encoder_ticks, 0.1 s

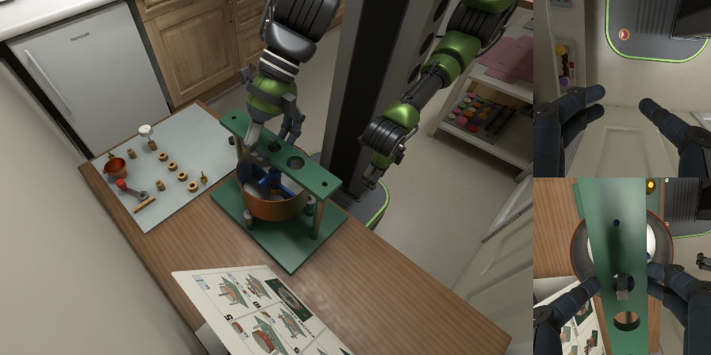R joints -47 19 105 -28 -94 -142, 466 114 1030, -1 0 -100, -100 2 1, 46, tips 0 -31 145, 12 32 147, -12 32 146. L joints 0 -32 103 0 -110 0, 153 221 726, 0 0 -100, -100 1 0, 36, tips 0 27 146, 12 -26 147, -12 -26 147. Torso joints 695. Base. Camera 725 387 1429, -39 -46 -80, -72 70 -4
1515,2262,3246,1725,973,431,46,0,-31,145,12,32,147,-12,32,146,2045,1682,3216,2048,791,2047,36,0,27,146,12,-26,147,-12,-26,147,695,0,0,2048

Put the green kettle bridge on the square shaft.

1516,2259,3242,1726,978,433,31,0,-13,140,12,18,143,-12,16,143,2045,1682,3216,2049,792,2047,36,0,27,145,12,-26,147,-12,-26,147,695,0,0,2048
